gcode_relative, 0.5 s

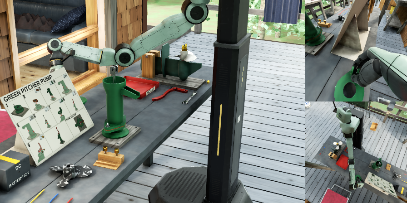R 556 418 859, -43 -23 -87, 3 96 -27, 20, tips 18 39 148, 31 76 150, 8 79 150, -14 51 67. Base. Camera -719 2273 1761, 38 -84 -38, -91 -41 1

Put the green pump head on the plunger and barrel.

G91 G1 X-0.1 Y-0.7 Z23.0 A0.0 B0.0 C0.0 S4.5
